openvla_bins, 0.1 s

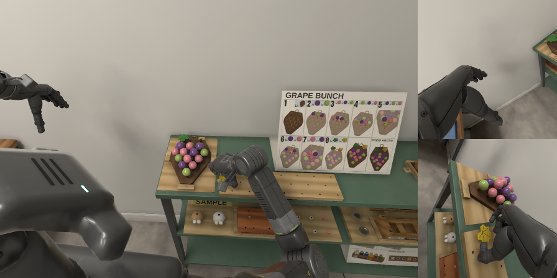R 50 145 827, 10 65 76, -72 -47 50, 33, tips 15 14 109, 16 80 110, 6 43 74, -10 40 66, -21 39 59. L -469 -69 696, 3 72 70, -11 69 -71, 96, tips 15 12 123, 21 -106 124, 4 -106 125, -13 -107 122, -28 -104 102. Base. Camera 714, -2 -72 -70

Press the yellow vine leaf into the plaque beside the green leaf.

129 131 130 128 127 127 88 128 128 128 128 128 128 128 128 128 128 128 128 128 128 128 128 128 128 128 128 128 255 128 128 128 128 128 128 128 128 128 128 128 128 128 128 128 128 128 128
